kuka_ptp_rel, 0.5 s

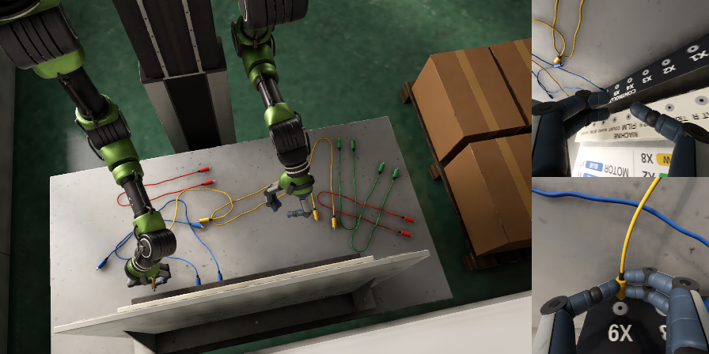R joints -15 -6 90 -43 -83 -74, 454 -206 882, 19 0 -98, -12 99 -2, 4, tips 0 -9 126, 12 12 130, -12 12 131. L joints 5 -35 137 -8 -52 -126, 371 200 1061, 37 -37 -85, 71 71 0, 24, tips 0 21 129, 12 -20 131, -12 -20 131. Torso joints 807. Base. Camera 694 88 2153, -37 8 -93, 19 98 0

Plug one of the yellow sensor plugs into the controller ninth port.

R: PTP_REL {A1 0.24, A2 0.80, A3 -0.50, A4 0.03, A5 -0.07, A6 -0.38}
R: GRIP(0.0)
L: GRIP(24.0)
